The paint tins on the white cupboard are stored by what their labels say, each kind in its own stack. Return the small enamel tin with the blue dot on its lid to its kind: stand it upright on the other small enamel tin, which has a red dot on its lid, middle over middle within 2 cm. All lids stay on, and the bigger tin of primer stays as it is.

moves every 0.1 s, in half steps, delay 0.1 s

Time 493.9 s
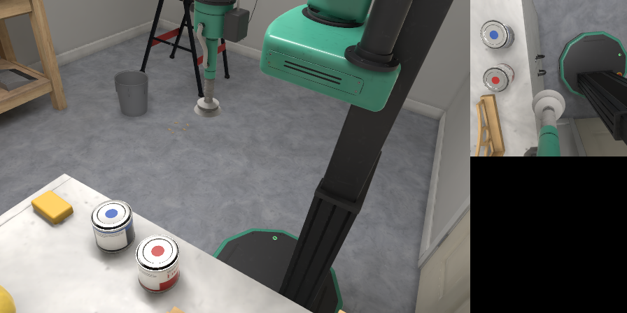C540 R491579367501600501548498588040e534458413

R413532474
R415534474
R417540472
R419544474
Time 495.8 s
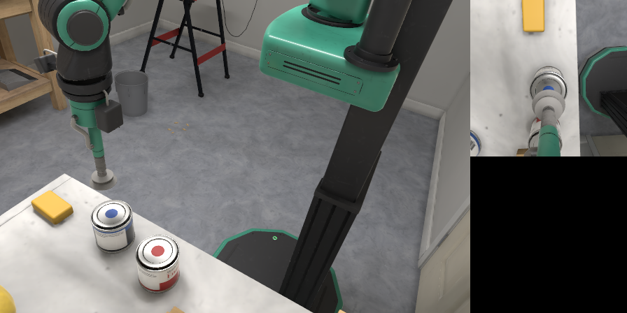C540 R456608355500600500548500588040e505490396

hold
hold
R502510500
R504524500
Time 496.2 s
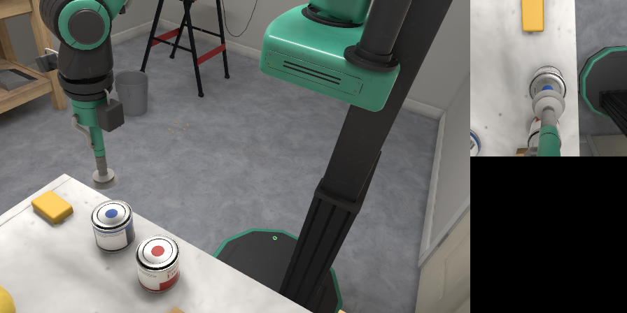C540 R456609355500600500548500588040e505490396

R508544499
R508556497
R506560497
R502552498
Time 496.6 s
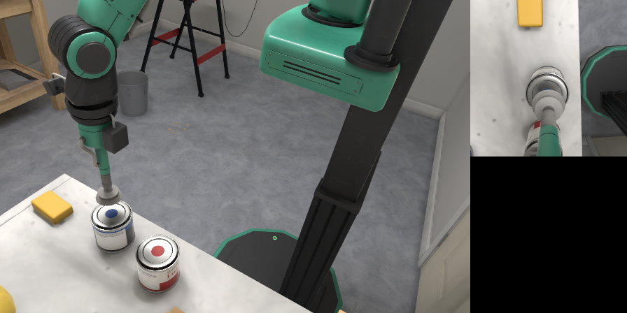C540 R458620355501600500548499588040e503498393

R502542500
R502534502498500502460
R502522502
R502512502500500500500
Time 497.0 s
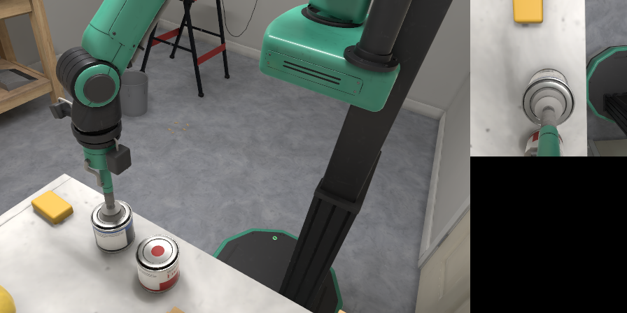C540 R458628354500600500548500588000e501503392

hold
hold
R500504502
hold
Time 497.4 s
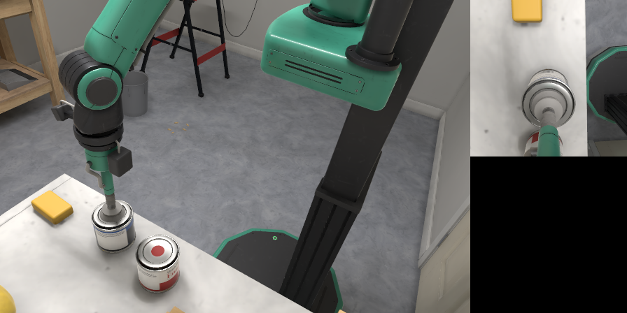C540 R458629355500600500548500588000e501504391

R500500502
R500492502
R500476502
R498448500
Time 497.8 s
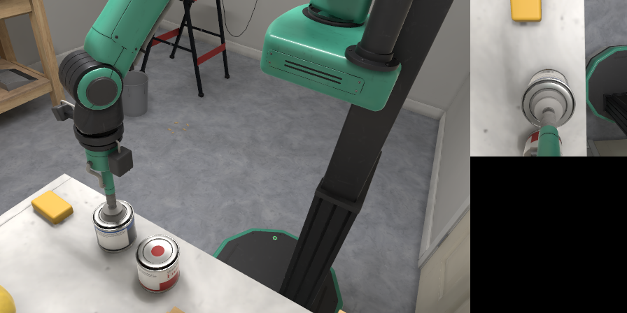C540 R458627354500600500548500588000e502503392

R502424500
R509408493
R525406484
R545418468
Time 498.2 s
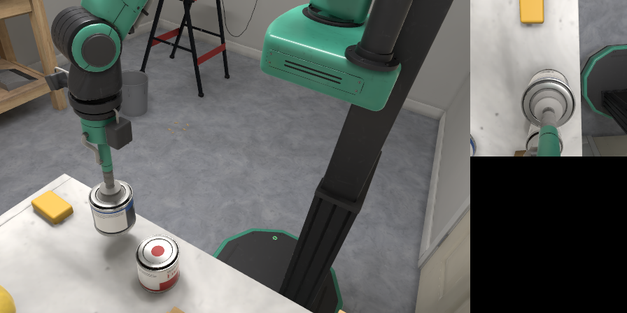C540 R461609352500600500548500588000e507490394

R564442454
R575470445
R571494447
R558512458
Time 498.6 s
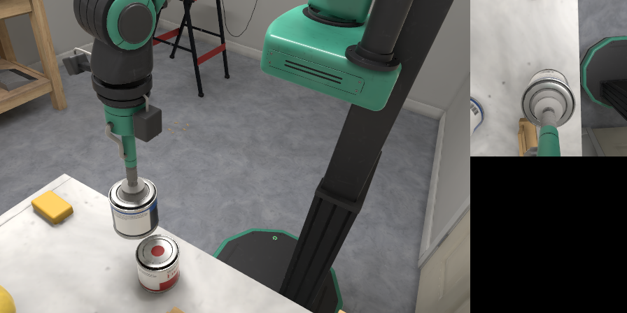C540 R476602341500600501548499588000e516485389

R543520470
R523520484
R508514495
R502506502
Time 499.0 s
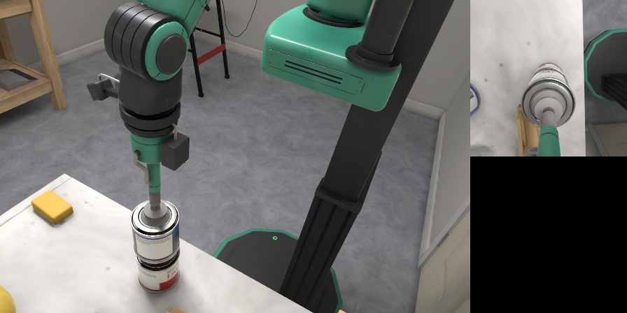C540 R482606336500600501548500588000e518487386

hold
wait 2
R498498502
hold
R498502502
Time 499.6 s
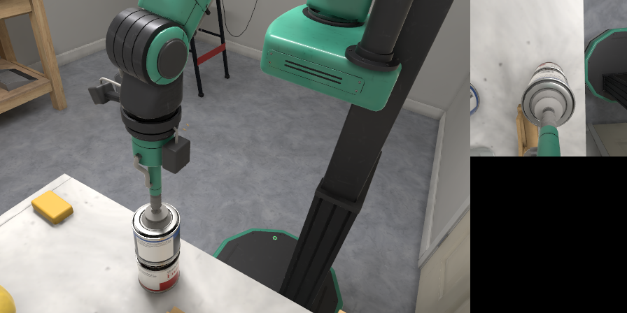C540 R482607336500600500548500588000e518487386

R500504504
R500506504
R500506504
R500506504
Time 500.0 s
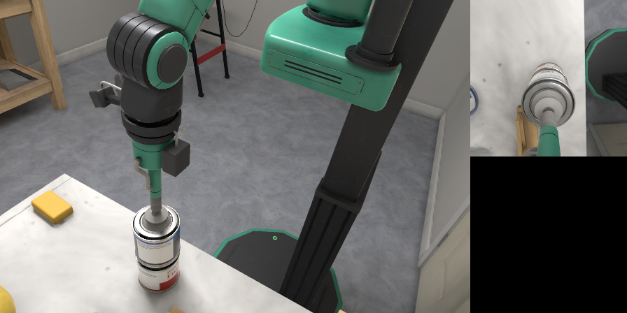C540 R482609336500600500548500588000e518488385

R500504504
R500504504
R500502504
R500496504
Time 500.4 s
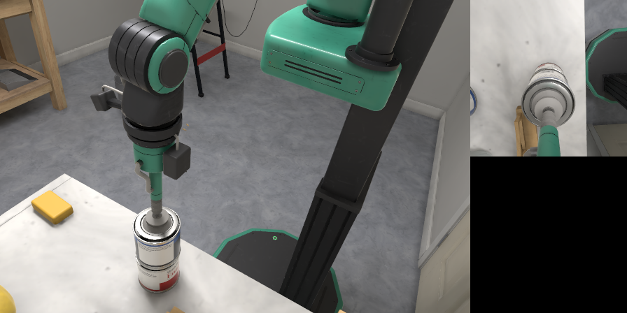C540 R482609336500600500548500588000e518489385

hold
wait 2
R498498502
hold
R498500502498500500530
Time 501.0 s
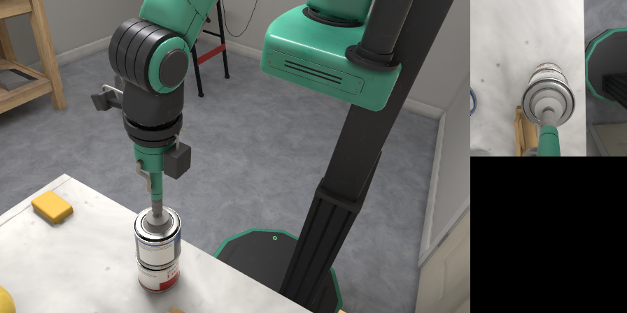C540 R482609336500600500548500588000e518489385

hold
hold
R500500504
R503494506
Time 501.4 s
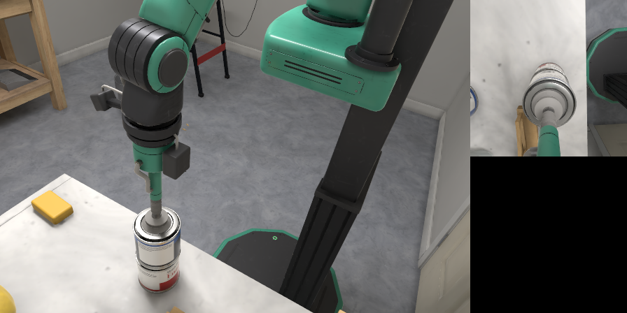C540 R482610336500600500548500588040e518488385

R503482506
R503462506
R500438504
R500420504
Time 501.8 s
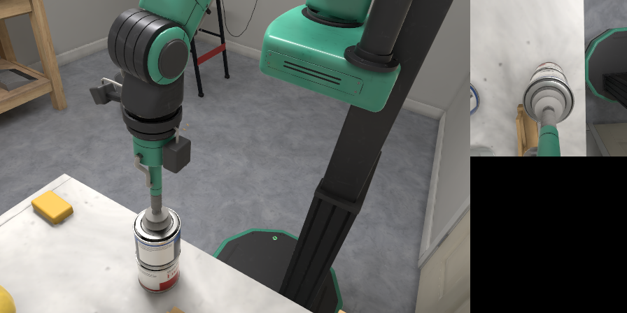C540 R482604336500600499548501588040e520483388

R500414504
R500424504
R500446504
R500468502
